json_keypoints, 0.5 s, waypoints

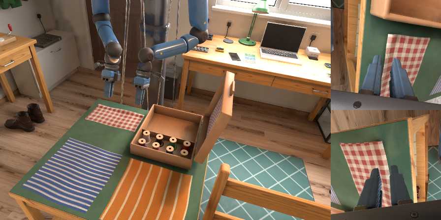R 330 -102 839, 42 0 -91, -91 0 -42, 18. L 329 64 840, 42 0 -91, 91 0 42, 18. Base. Camera 1122 377 1465, -77 -17 -62, -28 96 8
{"right": {"points": [279.1, -101.6, 948.1, 347.3, -101.5, 847.5, 312.8, -101.6, 831.3]}, "left": {"points": [279.0, 64.0, 948.5, 346.5, 64.2, 847.5, 312.0, 64.3, 831.6]}, "base": [0.0, 0.0, 0.000]}

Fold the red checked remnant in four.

{"right": {"points": [302.9, -130.5, 957.6, 381.1, -130.1, 858.9, 309.7, -130.2, 831.8]}, "left": {"points": [302.8, 52.2, 956.8, 378.6, 64.4, 857.2, 310.0, 46.2, 831.4]}, "base": [-0.1, -0.1, 0.000]}
